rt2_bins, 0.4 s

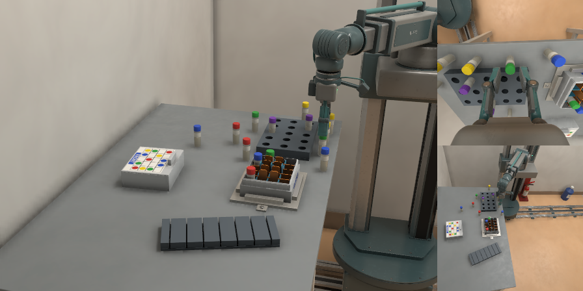R 507 -278 82, 0 0 -100, 100 -3 0, 36. Base. Camera 1866 -237 635, -88 -22 -41, -24 97 0

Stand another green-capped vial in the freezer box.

0 128 128 123 128 128 128 159 128 128 128
